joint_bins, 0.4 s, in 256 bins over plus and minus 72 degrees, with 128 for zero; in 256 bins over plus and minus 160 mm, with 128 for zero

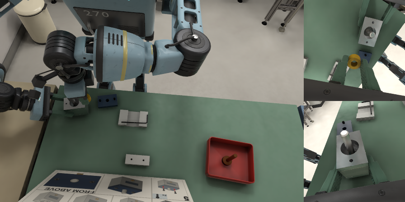R joints 90 50 -79 101 125 -58 -71, 451 -106 31, -19 80 -57, 97 24 0, 48. L joints 119 8 -82 89 94 -100 5, 461 -25 145, 0 2 -100, -97 -24 -1, 26. Torso joints 434. Base. Camera 768 176 740, -46 1 -89, -7 100 5

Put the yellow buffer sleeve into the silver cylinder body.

128 128 128 128 128 128 128 88 129 114 126 119 127 131 133 47 128 128 128 128
